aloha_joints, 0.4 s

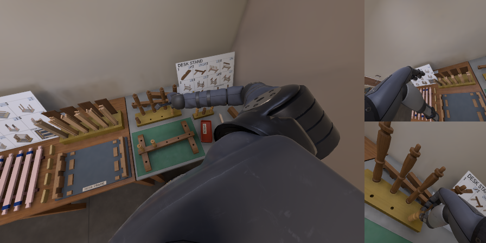R joints 24 50 -59 99 4 -62 85, 508 -309 117, 8 -3 -100, 92 -39 8, 0, tips 15 36 124, 16 56 126, 7 44 67, -10 40 60, -21 40 54. L joints 100 47 -66 101 73 -97 49, 562 218 616, 0 0 -100, -100 0 0, 96, tips 15 12 123, 21 -106 124, 4 -106 125, -13 -107 122, -28 -104 102. Torso joints 911. Base. Head -41 62. Camera 99 -42 801, 36 -31 -88, -65 -76 0
[1.742, 0.822, -1.151, 1.767, 1.270, -1.688, 0.861, 1.00, 0.015, 0.012, 0.123, 0.021, -0.106, 0.124, 0.004, -0.106, 0.125, -0.013, -0.107, 0.122, -0.028, -0.104, 0.102, 0.414, 0.872, -1.023, 1.726, 0.069, -1.084, 1.477, 0.00, 0.015, 0.036, 0.124, 0.016, 0.056, 0.126, 0.007, 0.044, 0.067, -0.010, 0.040, 0.060, -0.021, 0.040, 0.054, 0.911, 0.000, 0.000, 0.000, -0.710, 1.074]

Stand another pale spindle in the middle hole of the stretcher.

[1.742, 0.824, -1.151, 1.769, 1.271, -1.687, 0.861, 1.00, 0.015, 0.012, 0.123, 0.021, -0.106, 0.124, 0.004, -0.106, 0.125, -0.013, -0.107, 0.122, -0.028, -0.104, 0.102, 0.391, 0.885, -1.014, 1.875, 0.053, -1.214, 1.495, 0.00, 0.016, 0.044, 0.122, 0.017, 0.047, 0.123, 0.007, 0.044, 0.064, -0.010, 0.041, 0.058, -0.021, 0.040, 0.053, 0.911, 0.000, 0.000, 0.000, -0.708, 1.073]
